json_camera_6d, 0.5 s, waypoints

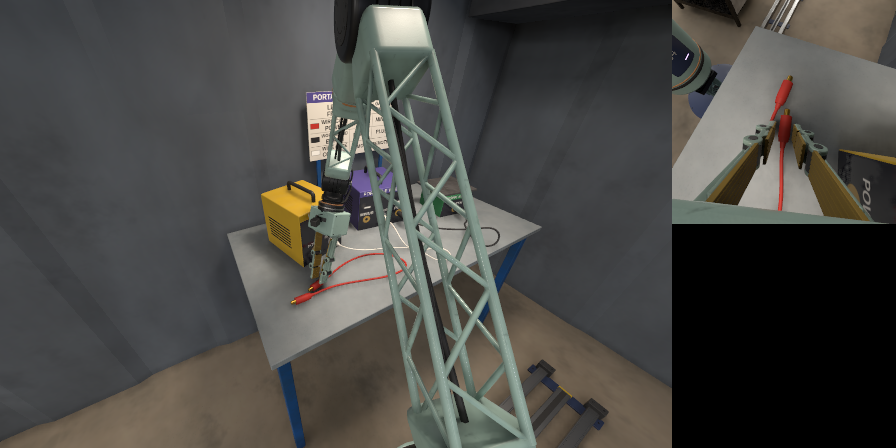R -59 180 882, -17 96 23, -71 -28 64, 34. Base. Camera 678, 0 -84 -54
{"arm": {"position": [-0.059, 0.180, 0.882], "rotation": [-0.682, 0.053, -0.730, -0.711, -0.282, 0.644], "gripper": 0.034}, "base": [0.000, 0.000, 0.000]}

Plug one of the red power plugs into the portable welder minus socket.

{"arm": {"position": [-0.059, 0.198, 0.893], "rotation": [-0.683, 0.061, -0.728, -0.710, -0.289, 0.642], "gripper": 0.034}, "base": [0.000, 0.000, 0.000]}
